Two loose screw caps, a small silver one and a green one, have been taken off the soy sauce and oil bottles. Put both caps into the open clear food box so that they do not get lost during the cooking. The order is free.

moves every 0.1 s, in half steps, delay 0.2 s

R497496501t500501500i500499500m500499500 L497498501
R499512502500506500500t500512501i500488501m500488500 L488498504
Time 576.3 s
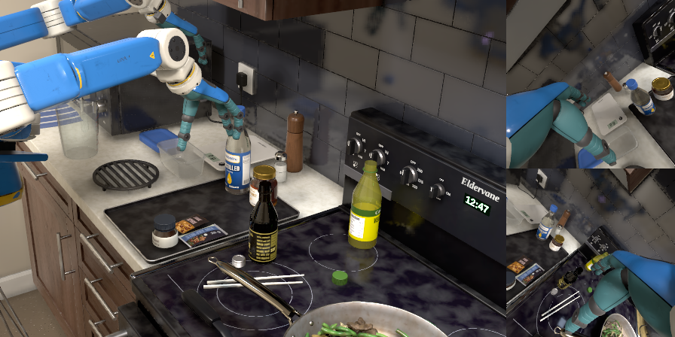C526 R482627552500600500579500561096t515488623i521606624m504606625e412580471 L460626667500600500421500439096t515512623i521394624m504394625e373606694

R505538503503516499500t500512501i500486501 L477498509
R511568505503528499500t500514501i500487500m500488500 L465496515
R515584506506536499500t500512500i500488500m500488500 L459496521
R517596507506542499500t500512500i500488500m500488500 L453496523
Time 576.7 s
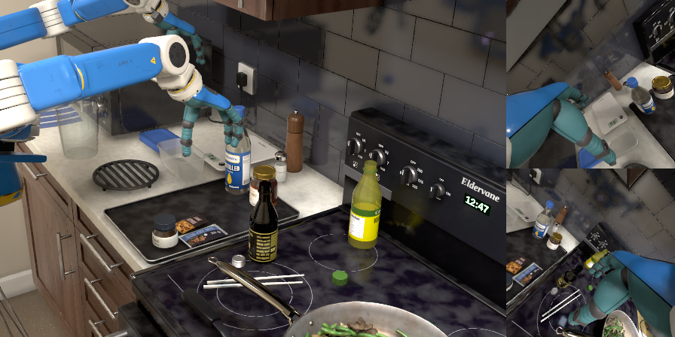C526 R484633553500600501585499553077t515501624i521591625m504594625e413578472 L457626669500600500421500439096t515512623i521394624m504394625e370606696

R517600507506542499500t500505500i500495500m500489500 L447498524
R517600507506542499500t500504500i500496500m500495500 L444498525
R519596508506544499500t500504500m500497500 L441498525
R517592507505544496500 L440498527
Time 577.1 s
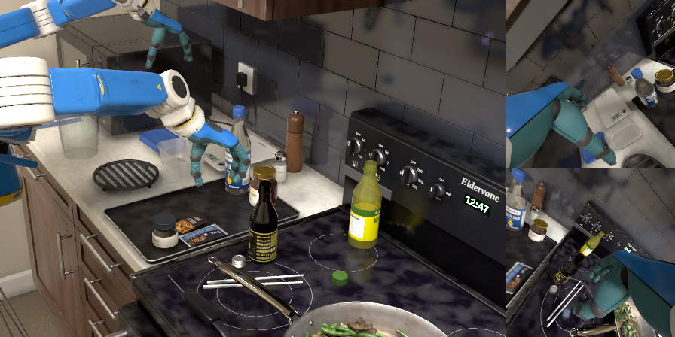C526 R487653554500600505596498528056t515510625i521581625m504581625e423579476 L447626673500600500421500439096t515512623i521394624m504394625e362608701

R516586508505544496500t500503500i500497500m500497500 L440498527
R515576510507544497500t501511499i500492499m500495499 L440498527
R512566511506544499500t500501500i500501500m500499500 L440498527
R512560511506544499500t500498500i500503500m500501500 L440496527
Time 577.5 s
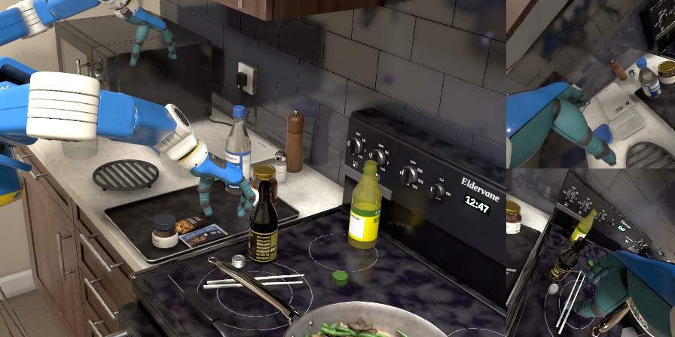C526 R491671556503600508600497499046t515516624i521577625m504578625e438587481 L437626678500600500421500439096t515512623i521394624m504394625e351609706

R510554514506544499500 L446496526
R509546516506544499500i500501500 L451498522e449494511
R506536516504542498500m500501500 L456498518
R503524517504542498500 L463498516
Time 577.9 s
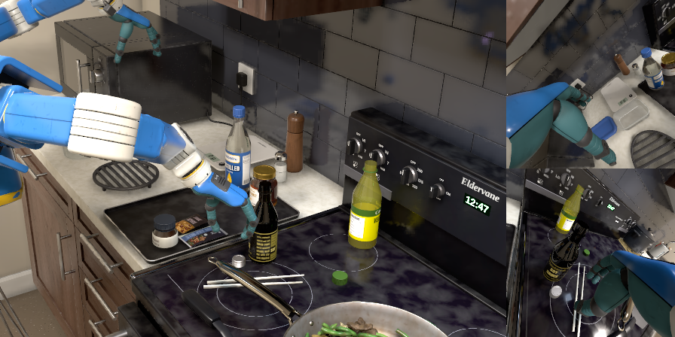C526 R494682558506599511595497470049t515515624i521579625m504579625e450597488 L426626683500600500421500439096t515512623i521394624m504394625e340609708

R500516517506542499500e538536540 L467498514
R500510517506544499500e537526545 L476496510
R502508516506544499500e532528541
R502516516506538499500e530530542
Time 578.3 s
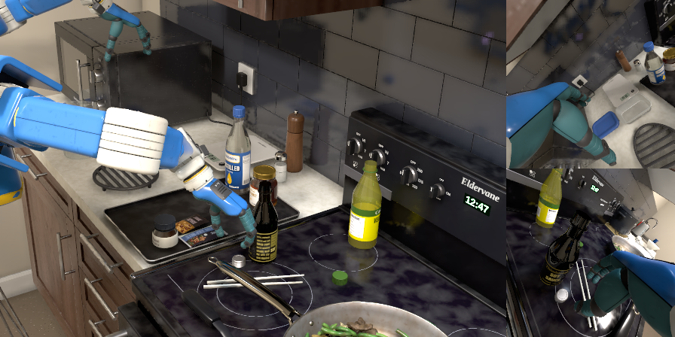C526 R495687562510599512583498444050t515515624i521579625m504579625e457604496 L420626686500600500421500439096t515512623i521394624m504394625e333609710

R503532517503530499500e527538538
R506542516503520499500
R505550513
R504538508500502500500
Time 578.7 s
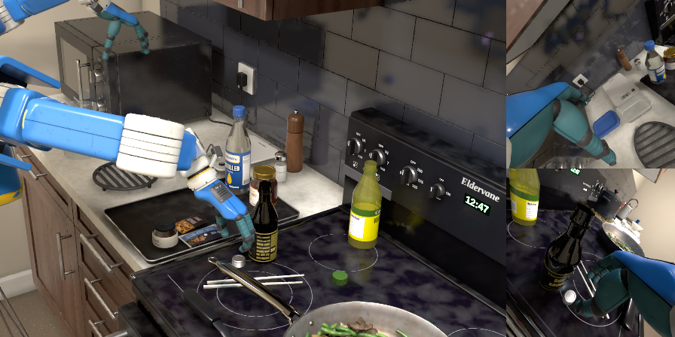C526 R496693565513598512569500427050t515515624i521579625m504579625e462611503 L420626686500600500421500439096t515512623i521394624m504394625e333609710

hold
R497500501
hold
hold
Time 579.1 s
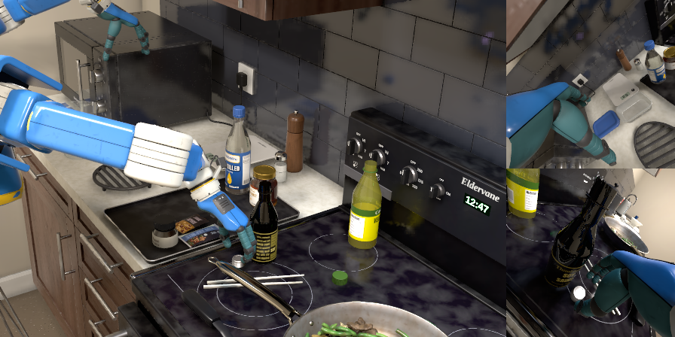C526 R497698566513599512568500427050t515515624i521579625m504579625e464614505 L420626686500600500421500439096t515512623i521394624m504394625e333609710

hold
hold
L496496499
R497494501
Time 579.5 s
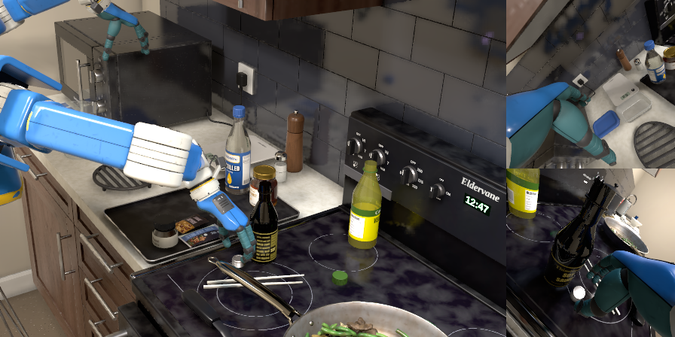C526 R497698566513598512568500427050t515515624i521579625m504579625e464614505 L420626686500600500421500439096t515512623i521394624m504394625e333609710

hold
hold
hold
R498510499t500501500
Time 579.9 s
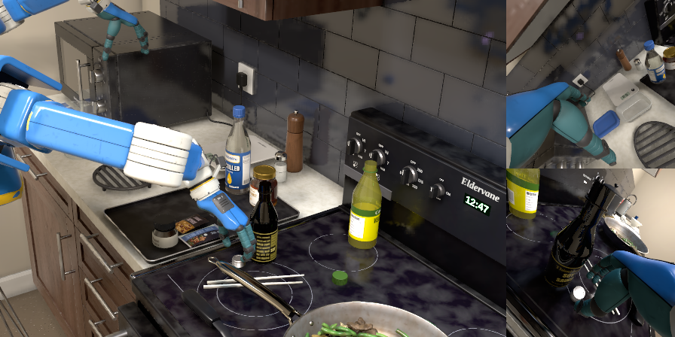C526 R497697566513598512568500427050t515515624i521579625m504579625e464614505 L420626686500600500421500439096t515512623i521394624m504394625e332608710

R500524500t500505500i500497500m500498500
R499532502i500495500m500495500
R501530503t500503500i500498500m500499500
R501522503t500507499i500496499m500497499
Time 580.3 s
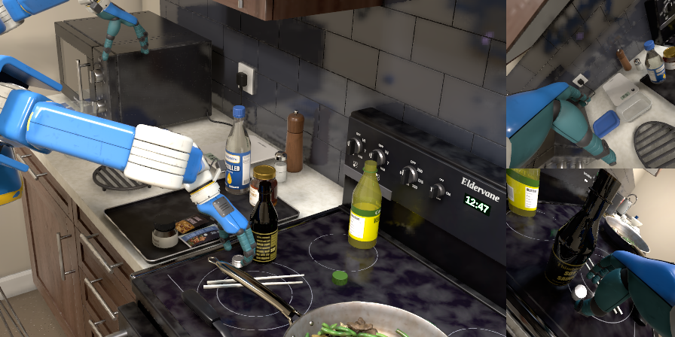C526 R497701566513599512568500427044t515518624i521577625m504577625e464616506 L420626686500600500421500439096t515512623i521394624m504394625e332608710

R501514503t500504500i500495500m500495500
R497506501t500503500m500495500
Rt500502501i500497501m500496501
Rt500503500i500496500m500496500
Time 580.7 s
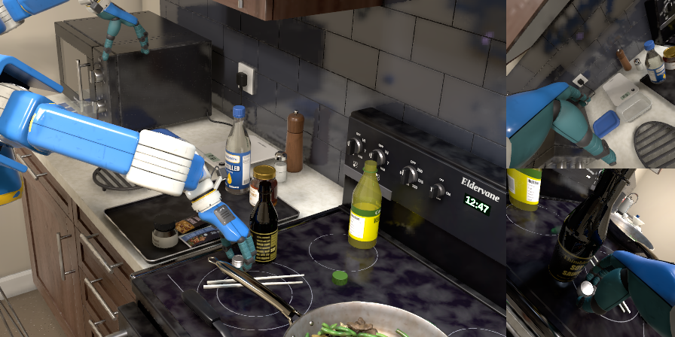C526 R498705567513598512568500427035t515523624i521572625m504573625e465619507 L420626686500600500421500439096t515512623i521394624m504394625e332608710

Rt500504500i500495500m500496500
Rt500505500i500494500m500496500
Ri500495500m500496501
R497500501t500499500i500500499m500496501
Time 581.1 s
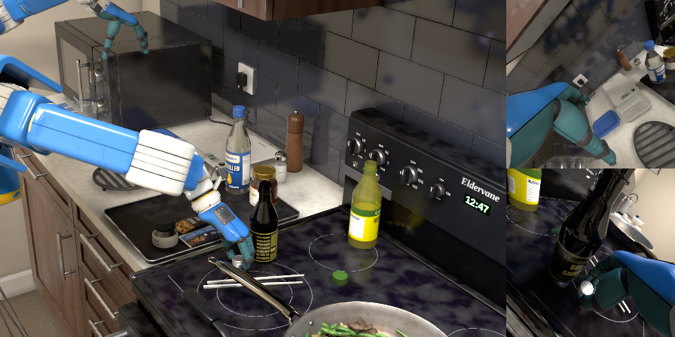C526 R498705567513598512568500427027t515526625i521567626m504568625e464619507 L420626686500600500421500439096t515512623i521394624m504394625e332608710

Ri500501499m500496500
Rm500495500
R496492499
R491474499t500505499i500499500m500501500
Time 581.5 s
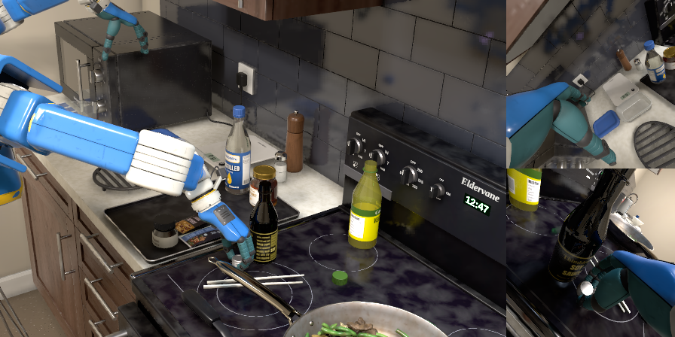C526 R498705567513598512568500427026t515524625i521568625m504563625e465619507 L420626686500600500421500439096t515512623i521394624m504394625e332608710

R482450498t500510498i500497499m500501499
R470432499502494501500t500511498i500496499m500499499 L496496499
R457430502499484502500t500507498
R447444510498470503500i500495499m500496499
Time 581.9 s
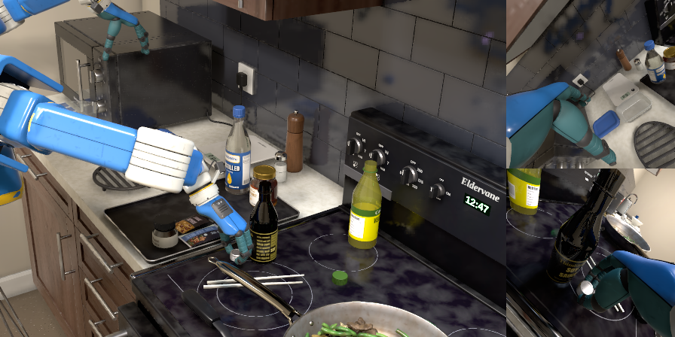C526 R495697567512598512569500427024t515528624i521568625m504565625e463615505 L420626686500600500421499439096t515512623i521394624m504394625e332608710

R441456533496464502500e499474497
R438466562498464503500m500497499
R447472578498464503500t501508499
R464482567496462502500
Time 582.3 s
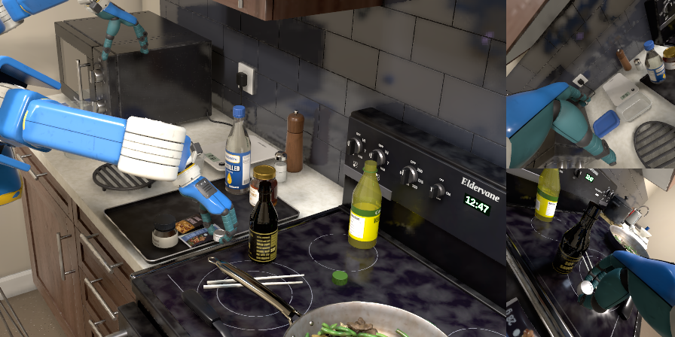C526 R484688573508599513583500444023t515527624i522567625m504564625e463610504 L420626686500600500421500439096t515512623i521394624m504394625e332609710

R477488552496458502500
R482490544498458503500
R483488546498456503500
R482488551499458502500
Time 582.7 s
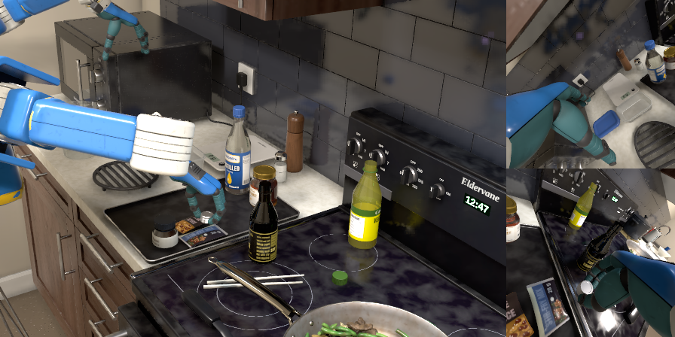C526 R478686584503599512595501468023t515528624i522567625m504564625e465611509 L420626687500600500421500439096t515512623i521394624m504394625e332609710

R482490558499458502500
R483490564498458503500e512498532
R483488568498458503500e514494536
R483488571498458503500
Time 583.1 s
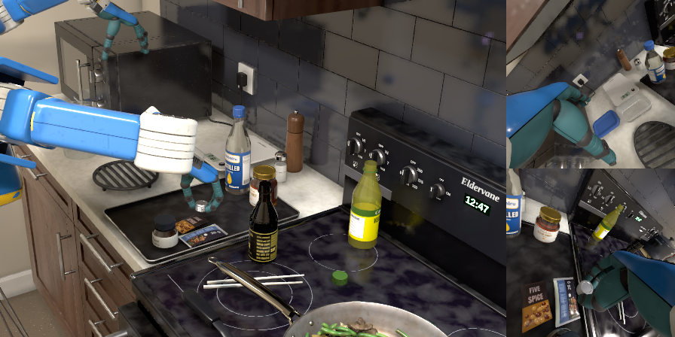C526 R475684595498599510600502496023t515528624i522567625m504564625e467611513 L420626686500600500421500439096t515512623i521394624m504394625e332609710

R479488573498458503500
R481486574499458502500
R480486576499458502500
R483488575497458501500
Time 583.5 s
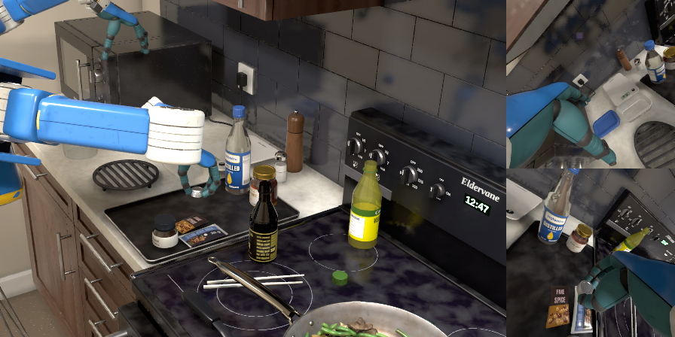C526 R471683609494600507597504524023t515528624i522567625m504564625e470611521 L420626686500600500421500439096t515512623i521394624m504394625e332609710

R480488576496458502500
R481488574498458503500
R479488573498458503500e508496552
R481488574498458503500e508496556
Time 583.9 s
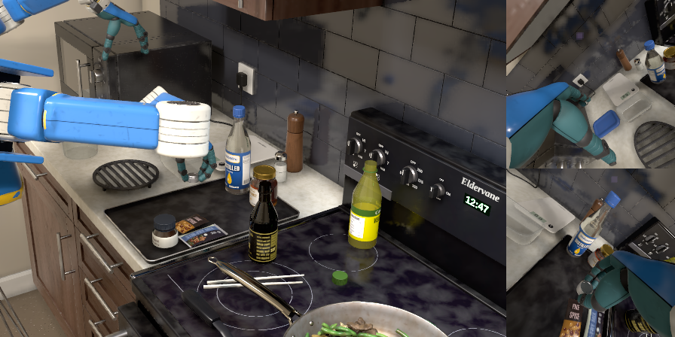C526 R468681624491600502586507550023t515528624i522567625m504564625e472612531 L420626686500600500421500439096t515512623i521394624m504394625e332608710

R482488570498458503500e506496552
R484490566498458503500e504500551
R486490560499458502500e502500547
R486492553499458502500e501500544
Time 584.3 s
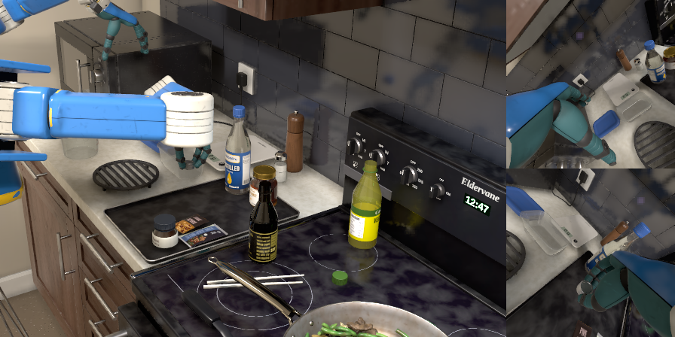C526 R465679638489599497568510573023t515528624i522567625m504564625e473611541 L420626686500600500421500439096t515512623i521394624m504394625e332608710

R486494549499458502500e499500540
R488496545498458503500
R488498545498458503500
R488498550498458503500 L498498499
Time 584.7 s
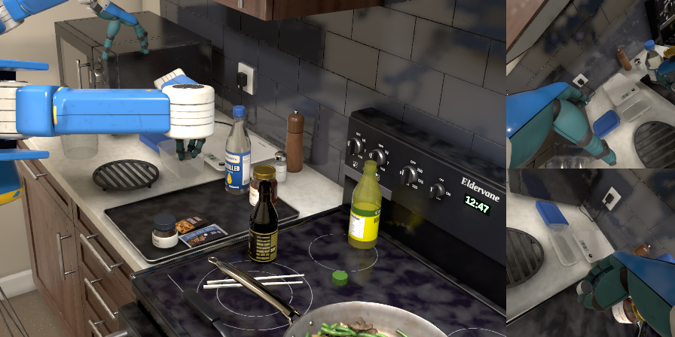C526 R462678648489599492545512589023t515528624i522567625m504564625e472611549 L420626686500600500421500439096t515512623i521394624m504394625e332608710

R486498560499458502500
R483502568499458502500
R483506571497458501500t501508498i499494499m500497499
R484510566496458502500t502510497m500496498
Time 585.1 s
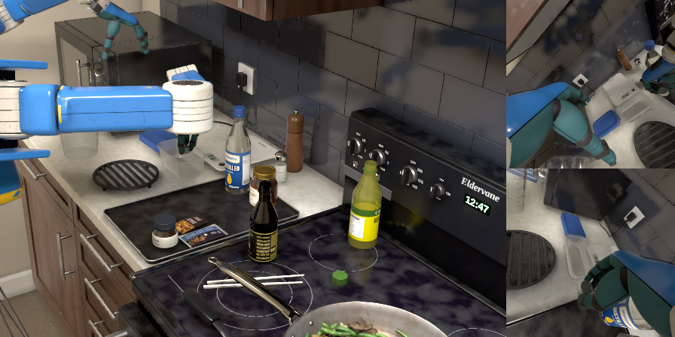C526 R460679659490599487518514597023t515528624i522567625m504564625e471613560 L420626687500600500421500439096t515512623i521394624m504394625e332608710

R486510560498458503500i499493498
R488512553498458503500t501511497i499492498m500495498
R490514546499458502500
R492514540497460501500
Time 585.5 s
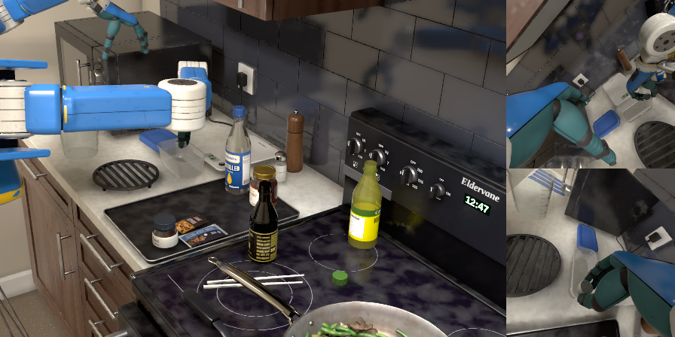C526 R457681672492598482490517598022t516528624i521567625m504563624e466619575 L420626687500600500421500439096t515512623i521394624m504394625e332608710

R493512532500464500500
R494508523500472500500
R495504514500482500500
R497500505500490500500t500509498i500493498m501497499
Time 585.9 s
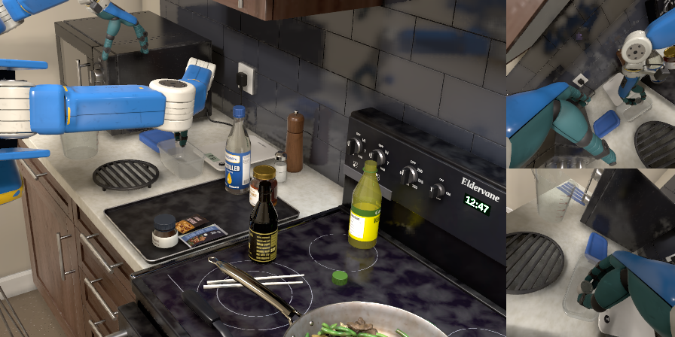C526 R456684679495598480467518593022t516528624i521567625m504562624e459623586 L420626687500600500421500439096t515512623i521394624m504394625e332608710

Rt499507499i500494499
hold
Rt500508498i500495499
Rm500498500
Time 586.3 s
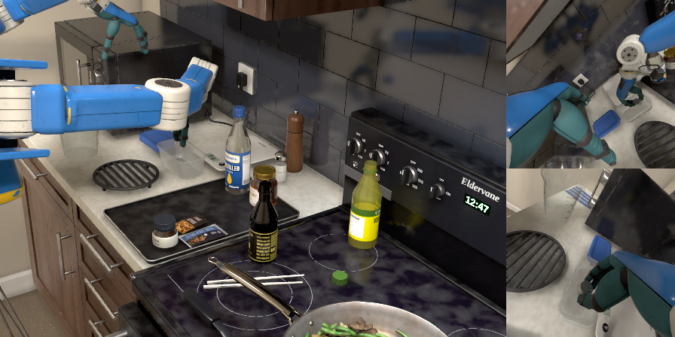C526 R456685680496598479463518591023t515527625i521566625m504563624e457624588 L419626687500600500421500439096t515512623i521394624m504394625e332608710

hold
R501498496
R502496494
hold
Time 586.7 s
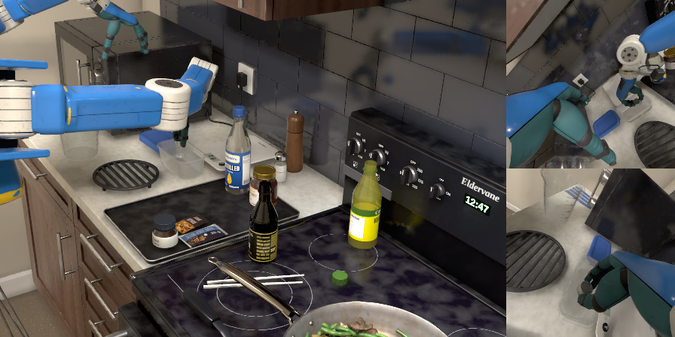C526 R456685680496598479463518591023t515527624i521567625m504563625e457624588 L420626687500600500421500439096t515512623i521394624m504394625e332608710

hold
hold
R498520499500502500500
R499542502500504500500
